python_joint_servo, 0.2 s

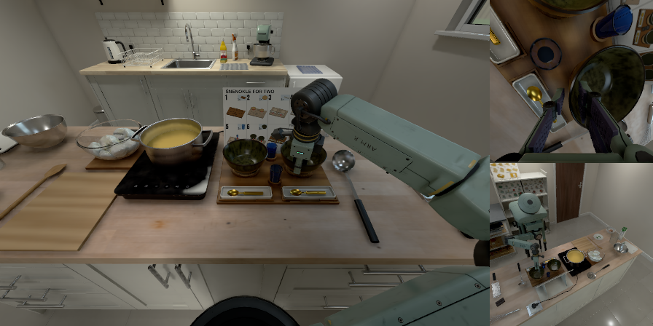R joints 82 107 -72 115 -83 90 -29, 674 -173 84, 28 -13 -95, 87 -39 31, 24. Torso joints 618. Base. Head 0 40. Camera 241 0 457, 76 0 -64, 0 -100 0
arm.servo_j([1.431, 1.860, -1.248, 2.015, -1.442, 1.576, -0.513])
arm.gripper.move(0.024)
torso.move(0.618)
base.move(0.000, 0.000, 0.000)
head.move(-0.001, 0.700)

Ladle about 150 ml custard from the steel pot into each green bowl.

arm.servo_j([1.438, 1.884, -1.207, 2.007, -1.402, 1.602, -0.516])
